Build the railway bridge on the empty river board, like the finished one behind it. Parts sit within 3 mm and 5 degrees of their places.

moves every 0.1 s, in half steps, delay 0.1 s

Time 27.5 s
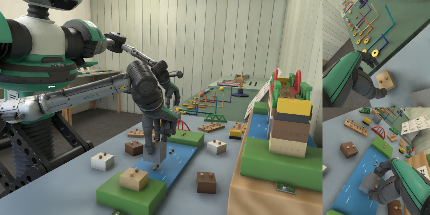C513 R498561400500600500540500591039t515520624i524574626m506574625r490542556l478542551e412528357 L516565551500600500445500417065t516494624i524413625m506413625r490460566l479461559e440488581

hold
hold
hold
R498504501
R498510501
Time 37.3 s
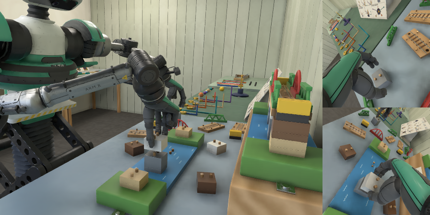C513 R498555399500600500540500592039t515519624i523573626m507573625r490543556l478541551e413526356 L518559520500600500428500431065t515493624i524414625m506413625r490459566l479461559e457495573

L500502520501490502500
hold
L499500498500500500500
hold
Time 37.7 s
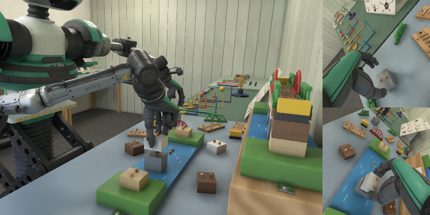C513 R498555399500600500540500592039t515519624i523573626m507573625r490543556l478541551e413526356 L518560523500600500433500426065t515493624i524414625m506413625r490459566l479461559e456494574

hold
hold
L500498500
hold
hold
L498498501
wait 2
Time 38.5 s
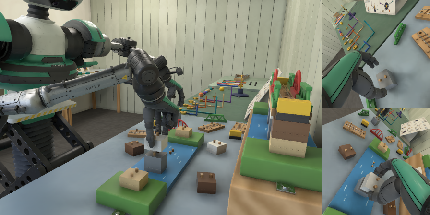C513 R498555399500600500540500592039t515519624i523573626m507573625r490543556l478541551e413526356 L518559523500600500433500426065t515493624i524414625m506413625r490459566l479461559e456494575

hold
R502504499501502502500
R502510499502502504500
R502514499
R500514500
